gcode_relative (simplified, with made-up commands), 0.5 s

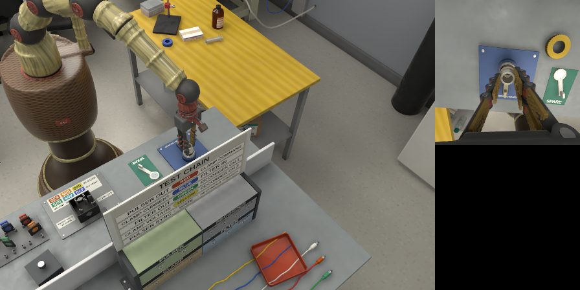R 644 412 82, 0 -1 -100, 34 -94 1, 28. Base. Camera 1527 52 1261, -55 30 -78, 44 90 4

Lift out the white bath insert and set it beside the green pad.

G91 G1 X2.4 Y-23.2 Z24.1 A0.0 B-0.1 C-1.5 S24.7
